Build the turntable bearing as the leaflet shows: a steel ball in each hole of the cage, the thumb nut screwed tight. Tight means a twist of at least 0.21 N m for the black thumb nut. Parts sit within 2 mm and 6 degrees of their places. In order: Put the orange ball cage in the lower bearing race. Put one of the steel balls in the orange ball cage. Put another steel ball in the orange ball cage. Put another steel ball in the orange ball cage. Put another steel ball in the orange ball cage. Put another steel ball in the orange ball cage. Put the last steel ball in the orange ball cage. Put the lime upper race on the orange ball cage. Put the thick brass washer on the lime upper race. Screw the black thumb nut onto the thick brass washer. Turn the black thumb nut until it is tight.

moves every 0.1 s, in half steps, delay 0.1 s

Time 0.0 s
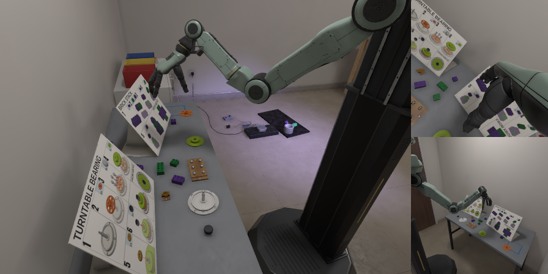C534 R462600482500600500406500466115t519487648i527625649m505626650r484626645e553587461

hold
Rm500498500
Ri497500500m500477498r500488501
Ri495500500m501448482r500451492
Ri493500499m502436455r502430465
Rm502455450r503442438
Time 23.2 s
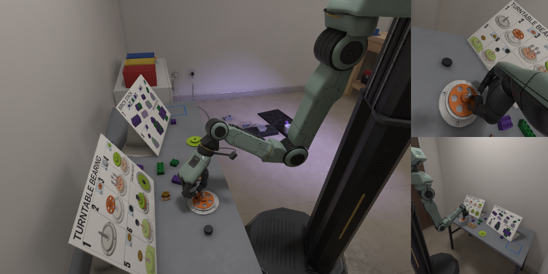C534 R490669402500600500425500434003t522539629i524568631m508553578r487550569e588645436

hold
hold
R500514500
R500528500
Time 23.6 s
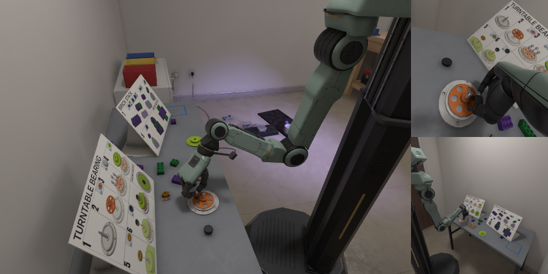C534 R490669402500600500425500434003t522539629i524568631m508553578r487550569e588645436

R500528500
R500520500t501503499i501497499
R500510500t500501500i500499500
R500504500t500499500i500501500
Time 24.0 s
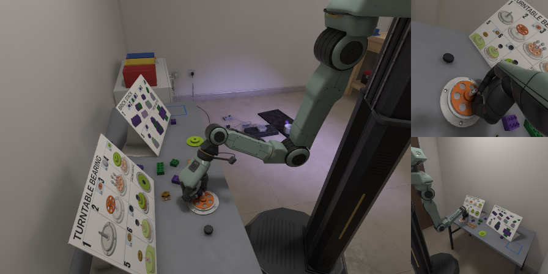C534 R490675402500600500425500434003t522539629i525568631m508553578r487551569e590645436

hold
Ri500501499
Rt500498500i500502500m500500501r500500501
Rt500496500i499507500m500499505r500499505
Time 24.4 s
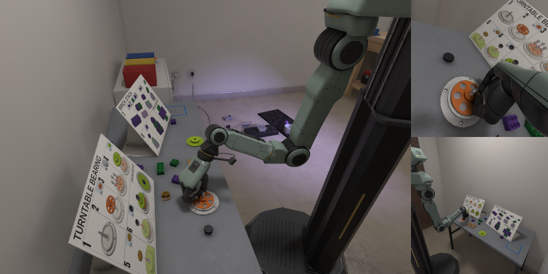C534 R490675402500600500425500434005t522538629i524569631m508553578r487550569e590645436

Ri499507500m500500507r500499506
R498496501t500499500m500500507r500499507
R500478507t500501500m500500506r500499506
R502462520t500502500
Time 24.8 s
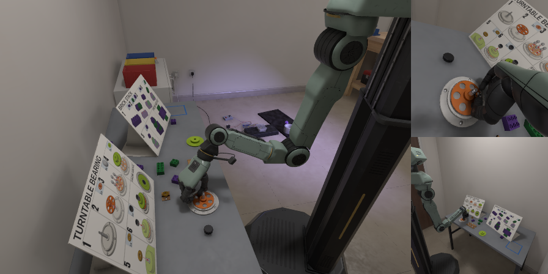C534 R490674402500600500425500434011t522534629i523577631m508552586r487549576e590645436

R501466548
R501482576m500500501r500500501
R502492590
R503500596
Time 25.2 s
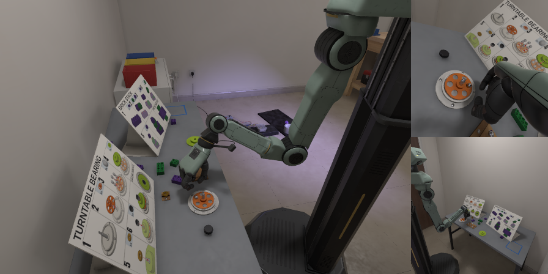C534 R490668414500600499425499434009t522536629i523577631m508552589r487549579e588645438

R503502596
R502500594
R502500594
R503500596502498499500
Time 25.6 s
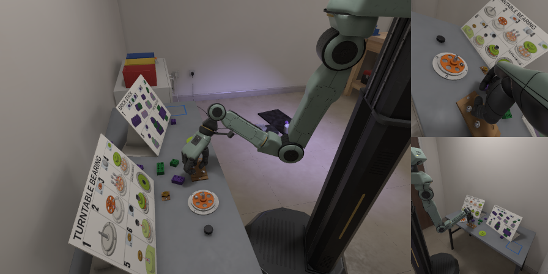C534 R491668435500600499425499434009t522536629i523577631m508552589r487549579e588645442

R502502594
R503504587
R502508566
R500512544
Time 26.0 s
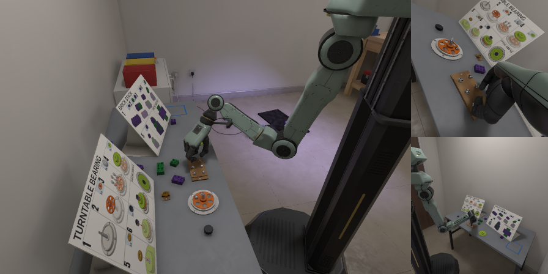C534 R491669455500600499426499433009t522536629i523577631m508552589r487549579e584644447

R501508521
hold
hold
R499502498
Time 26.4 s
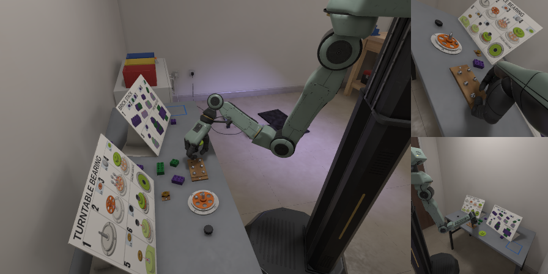C534 R492670459500600499426499433009t522536629i523577631m508552589r487549579e583644449

R503516493
R507528489
R506528490
R502524496t500501500i500498500
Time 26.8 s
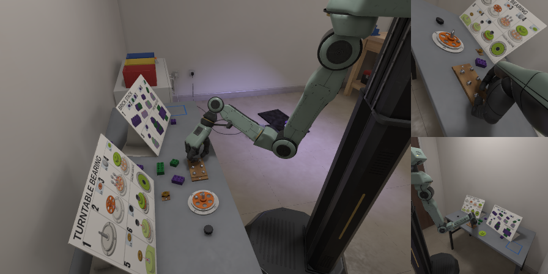C534 R492673458500600500426500433009t522536629i523577631m508552589r487549579e585644448

R500514500t500504500i500495500
R500506500
Rt500503500i501495500
Rt500497500i501495500
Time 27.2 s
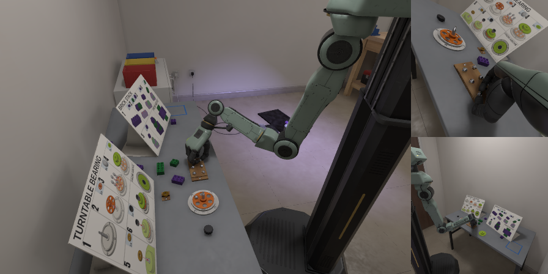C534 R493677457500600500426500433005t522539629i524572631m508552589r487549579e586644447

Ri500495500
Rt500499499i500499499
Rt500503499i500498498m500500499r500500499
Rt501504499i501498498m500500496r500500496
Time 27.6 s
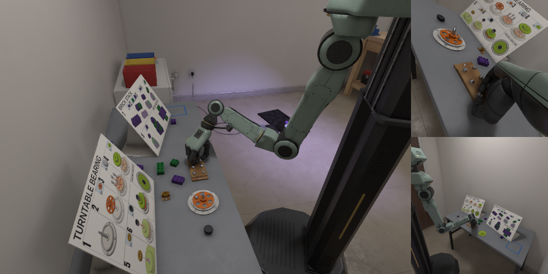C534 R492677457500600500426500433005t522537628i524569631m508552589r487549579e586644447

R500496500t501504499i501497499
R500480500i501496499m500500496r500500496
R500460500t500504499m500500496r500500497
R500440493503500501500m500500496r500500497
